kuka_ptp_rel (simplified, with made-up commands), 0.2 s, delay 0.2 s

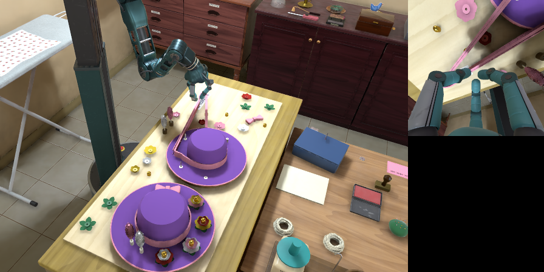R joints 53 15 126 36 -109 145, 352 -250 104, 5 -1 -100, -100 -6 -5, 14, tips 0 -20 150, 11 6 149, -11 6 149. Torso joints 717. Base. Camera 211 -1465 1001, 11 73 -68, 99 -10 5

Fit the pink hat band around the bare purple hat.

PTP_REL {A1 -3.55, A2 -1.82, A3 0.76, A4 2.31, A5 -0.49, A6 -3.28}
GRIP(29.9)
